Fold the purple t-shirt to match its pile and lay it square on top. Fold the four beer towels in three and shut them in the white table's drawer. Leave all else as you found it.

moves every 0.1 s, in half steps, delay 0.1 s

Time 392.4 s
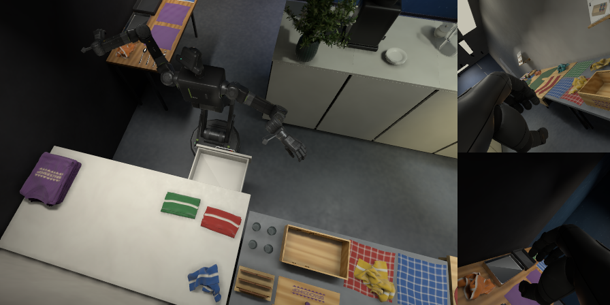C569 R259803588483581555476442578040t515519624i521574625m504574625r488575621l472577609e346780571 L578803357541582459443558558038t515480624i522427626m504427625r488426621l472424610e565833444

R505500509500508500500 L537500524500490500500
R507500511500510500500 L548500534502488500500
R509502513500510498500 L563500546502484500500
R510502517500512498500 L570500554502480500500
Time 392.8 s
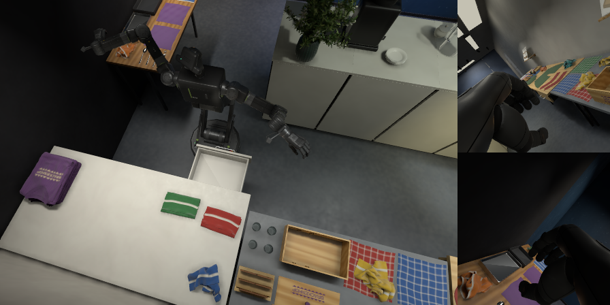C569 R260803590486582556480442579040t515519624i521574625m504574625r488575621l472577609e346781571 L585803363543582461439558554038t515480624i522427626m504427625r488426621l472424610e565835446

R512502519500514500500 L574502561500476500500
R512502517502514500500 L573500565500476500500
R512502517502514500500 L569500566502474500500
R510502517500514500500 L565500566502474500500
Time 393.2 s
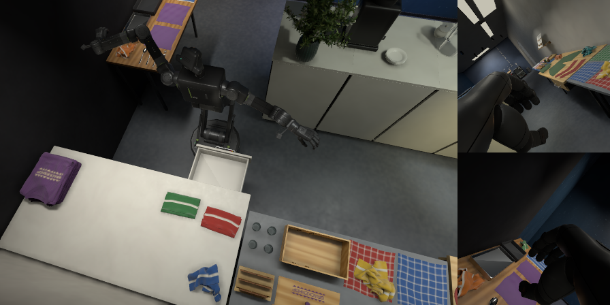C569 R263804594491581557487442581040t515519624i521574625m504574625r488575621l472577609e345781571 L601804376548582468431557544038t515480624i522427626m504427625r488426621l472424610e564841448

R510502517500514500500 L561500567502474498500
R512502517502514500500 L556500569502474498500e500512514
R512502517502514498500 L550500572500474500500e502510514
R512502517500514500500 L548498574500472500500
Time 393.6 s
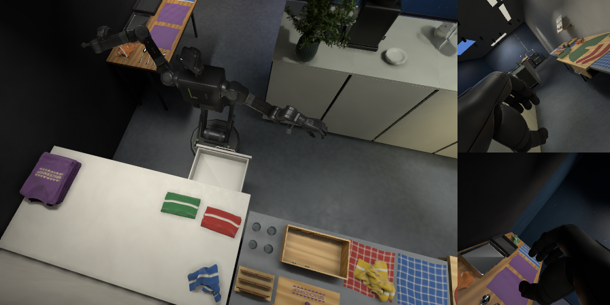C569 R265805598497581558496442581040t515519624i521574625m504574625r488575621l472577609e344781570 L614804391553582478424557531038t515480624i522427626m504427625r488426621l472424610e564844450

R512504517500514500500 L544498575502472500500
R512502517502516500500 L541498577502472500500
R512504516502514498500 L539500579500470498500
R512502516502514498500 L537500579502470498500
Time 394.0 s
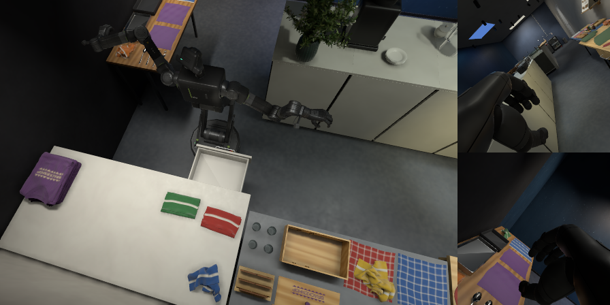C569 R268805603503581559504441581040t515519624i521574625m504574625r488575621l472577609e343782570 L623804408555582489419557516038t515480624i522427626m504427625r488426621l472424610e564846452

R514502516502514500500 L537498581502468500500
R514502516502514500500 L537498585502468500500e504500515
R515504514502514500500e496494496 L535498585500468498500
R513504514502514498500e497490492 L533498584500468498500
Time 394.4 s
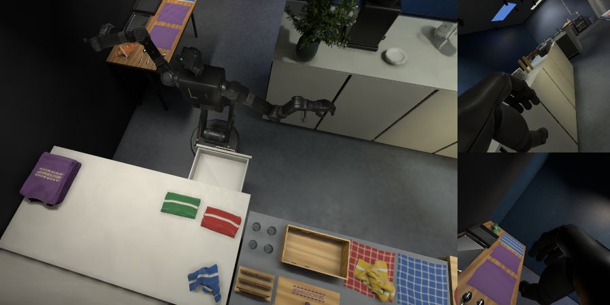C569 R272806606509580559512440579040t515519624i521574625m504574625r488575621l472577609e342783570 L631804426557582501418557498038t515480624i522427626m504427625r488426621l472424610e564848454

R511504511502512498500e497490492 L528498574502470500500
R509502509502510500500e499492494 L521498561502474500500
R507500507502506500500e500492496 L515498546502480500500
R506500503502504500500e500492496 L510498533500486500500
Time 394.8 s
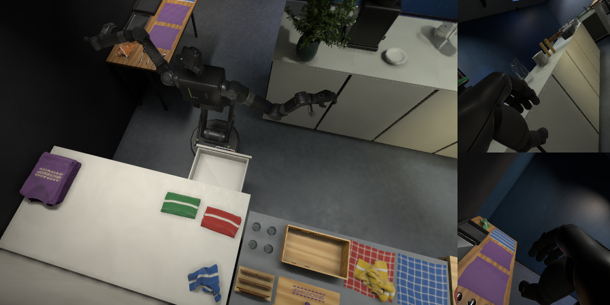C569 R274807610515579559519439577040t515519624i521574625m504574625r488575621l472577609e341781568 L637804443555582513420557481038t515480624i522427626m504427625r488426621l472424610e565847456

Re500492496 L504498517
R500498500500502498500
hold
R498500498500500500500
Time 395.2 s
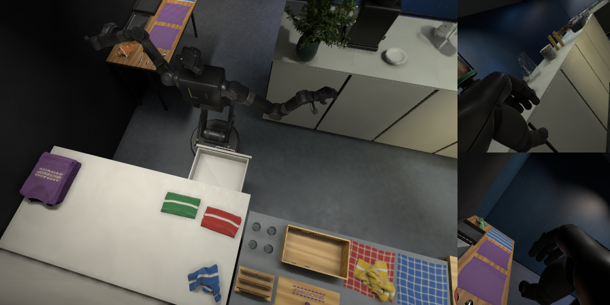C569 R275807610516579559521438576040t515519624i521574625m504574625r488575621l472577609e341779567 L639804448554582517421557476038t515480624i522427626m504427625r488426621l472424610e565847457

hold
L500498498
R497496494500498500500t500494500i500506500m500506500r500506500l500505500 L499498492500502500500t500505500i499495500m500495500r500495500l500495500
R491496487500492500500e508490499 L494498479500506498500t500507500i499492500m500493500r500493500l500493500
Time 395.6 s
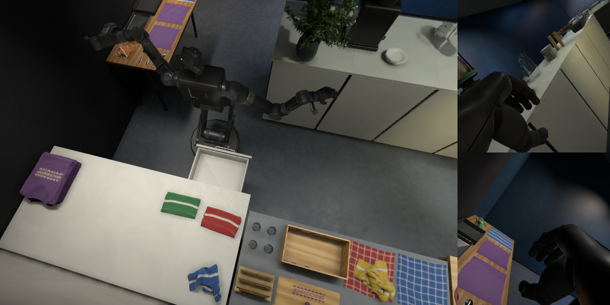C569 R275808610516579559521438576040t515519624i521574625m504574625r488575621l472577609e341779567 L638804448554582517421557476038t515480624i522427626m504427625r488426621l472424610e565847457

R486496478498484500500l500505500e513480495 L488500464502510498500
R481496470498478500500e517476496 L484500450502514500500
R474494461496472502500 L479500437500520500500
R467494452496464502500 L474498427500526500500
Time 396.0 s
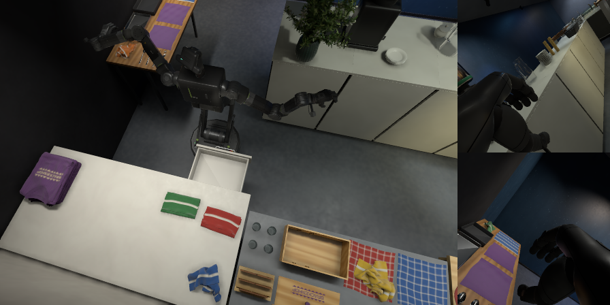C569 R273807607510579560513439578051t515514624i521580625m504580625r488580621l472582609e342776566 L637804442556582514420557482051t514486624i521420626m504420625r488420621l472417610e565848456

R464494444496460502500 L469500418500528500500
R465496440496462500500 L467500418500528500500
R465496436496462500500e515506514 L465500419500528500500
R466498432498462500500 L463502421500528500500
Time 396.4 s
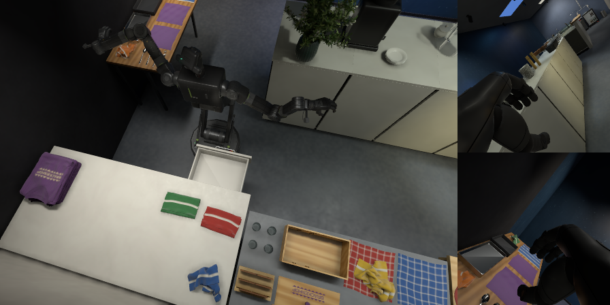C569 R265806596494581558492442581051t515514624i521580625m504580625r488581621l472583609e346774567 L631804426558582503418558497052t514486624i521419626m504420625r488419621l472417610e564848454

R468498430498464500500 L464500425498526500500e500498498
R470500426500464500500 L464502425498526500500
R469500422500464502500 L462500427500526500500
R467502416500466502500 L462502429500526502500
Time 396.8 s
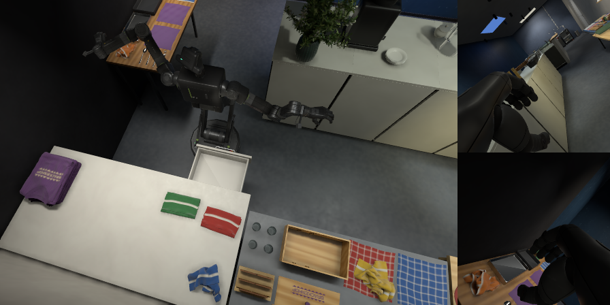C569 R258806581480582554470443576051t515514624i521580625m504580625r488581621l472583609e347775568 L624805409557582492419558513052t514486624i521419626m504420625r488419621l472417610e564847453

R468502412498466500500e486514500 L464500431500524502500
R466504408500466498500e479530506 L461502433500524500500
R466504408500468500500e471538505 L459504437500524500500
R467506406500468500500e470528497 L457504439500524500500
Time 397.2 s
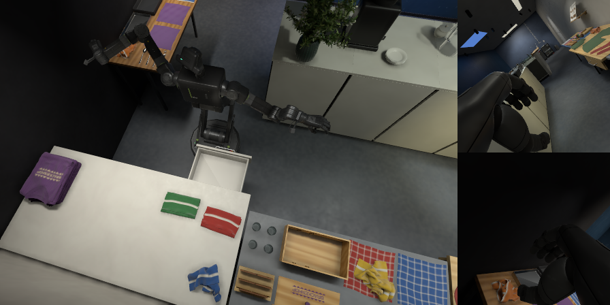C569 R251807563467582547453443567051t515514624i521580625m504580625r488581621l472583609e344778568 L616805395555582483423557527052t514486624i521419626m504420625r488419621l472417610e564846451

R469504404500468500500 L453506438500524502500
R469504404500468500500 L449508440500522502500
R473506406500470500500 L444512443500522502500
R474506408500470500500 L440512445500522502500e498500496
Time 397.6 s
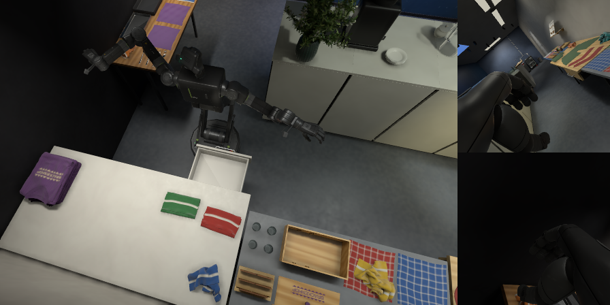C569 R245808543457582538439443554051t515514624i521580625m504580625r488581621l472583609e337782566 L606807382550582474428557539052t514486624i521419626m504420625r488419621l472417610e563845449

R478506409500468500500 L434516446500522502500
R482506407498470500500 L432516448502522502500
R489506406498470500500 L429518450502522504500
R493508403500470500500 L427520451502520504500
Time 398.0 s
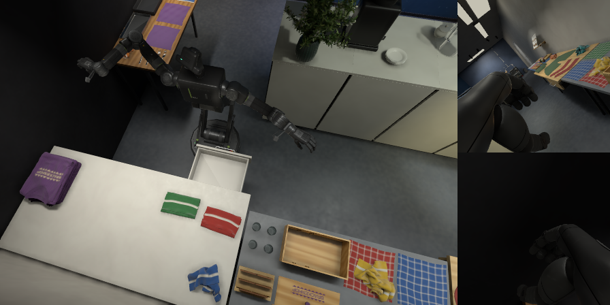C569 R240809524450582528428443540051t515514624i521580625m504580625r488581621l472583609e332784562 L593810371545583467434556551052t514486624i521419626m504420625r488419621l472417610e563845448

R499508401500470500500 L425522453504520502500
R502510400498472500500 L423524455504522502500
R505510400498472498500e473510473 L424524457502520504500
R510510398500472498500 L422524459502520504500
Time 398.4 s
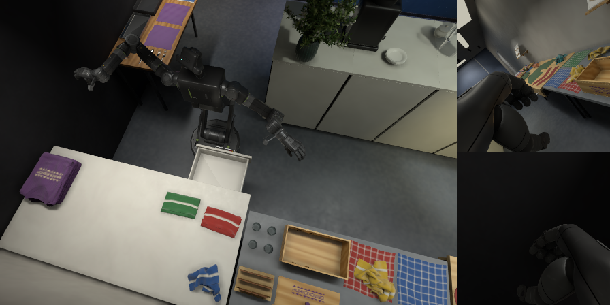C569 R240811503446582517421443524051t515514624i521580625m504580625r488581621l472583609e326787557 L577815361538585463441553561052t514486624i521419626m504420625r488419621l472417610e561845444

R516510399500472498500 L420524461504520504500e490500483
R518512399498472498500 L422526463504520502500
R519512402498472498500 L423526467504518502500
R521514402500474498500 L423526469504518504500
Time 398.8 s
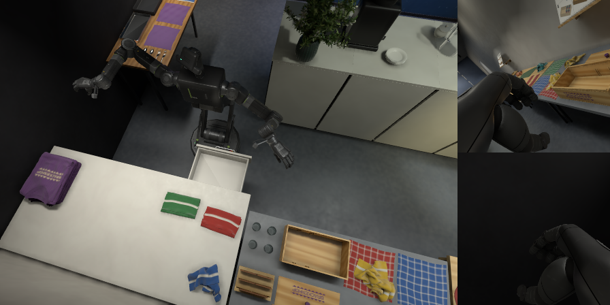C569 R243814482445583505417445508051t515514624i521580625m504580625r488581621l472583609e320790551 L561820353531586460449551570052t514486624i521419626m504420625r488419621l472417610e559845440

R523512404500474498500 L425526469504518504500
R525514408500474496500 L427526471504518502500
R526514410500474496500 L428526476504518502500
R528516415500474496500 L430526478504518502500
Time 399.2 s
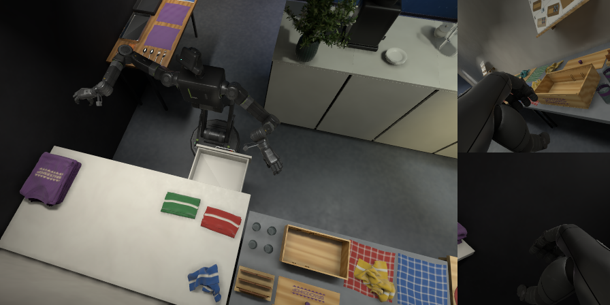C569 R248817462447585495416447492051t515514624i521580625m504580625r488581621l472583609e313796543 L544826347524588459457548577052t514486624i521419626m504420625r488419621l472417610e554848435

R529516421498474496500 L430526478506518503500
R531516423498474496500 L428528480506518503500
R533518423500474496500 L428530482506518503500
R535522424502476496500 L428532482506518503500
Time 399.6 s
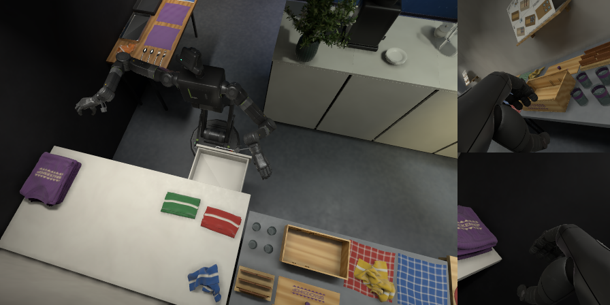C569 R254820444451586486417449476051t515514624i521580625m504580625r488581621l472583609e308804535 L529831342517590459467544583052t514486624i521419626m504420625r488419621l472417610e548851430

R539524424503476494500 L428534482506516503500
R545526425503476494500 L427534484506516503500
R549528425503474492500 L425534485508516503500
R551532425503474492500 L425534487508516503500
